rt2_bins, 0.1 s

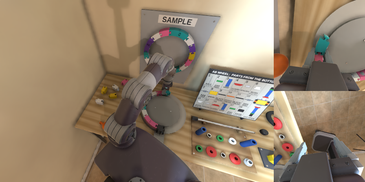R 198 -383 835, 0 0 -100, -90 -43 0, 94. L 536 213 778, 1 0 -100, -84 -54 -1, 32. Base. Head 40 54. Camera -2 46 1495, 45 38 -81, 64 -77 0

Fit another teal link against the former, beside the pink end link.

0 128 128 128 128 128 128 0 127 128 128 128 128 128 129 128 128 128 128 128
